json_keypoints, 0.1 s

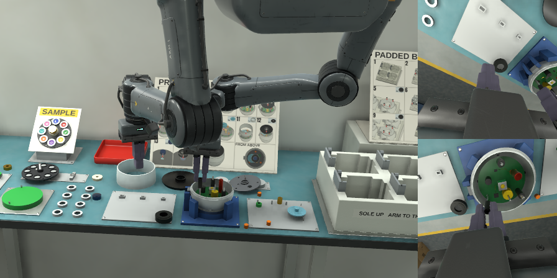R 228 111 123, 0 1 -100, -34 -94 -1, 11. L 277 271 157, 0 0 -100, 6 -100 0, 0. Base. Camera -968 487 780, 87 -29 -40, -30 -95 4
{"right": {"points": [228.0, 109.1, 243.1, 233.7, 125.4, 123.3, 223.1, 96.4, 122.8]}, "left": {"points": [276.7, 271.4, 276.5, 277.3, 260.9, 156.5, 276.0, 280.8, 156.5]}, "base": [0.0, 0.0, 0.000]}

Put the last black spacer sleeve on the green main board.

{"right": {"points": [227.9, 109.1, 239.1, 233.2, 124.6, 119.4, 223.2, 97.3, 118.9]}, "left": {"points": [276.7, 271.2, 276.2, 277.3, 260.6, 156.3, 276.0, 280.8, 156.2]}}
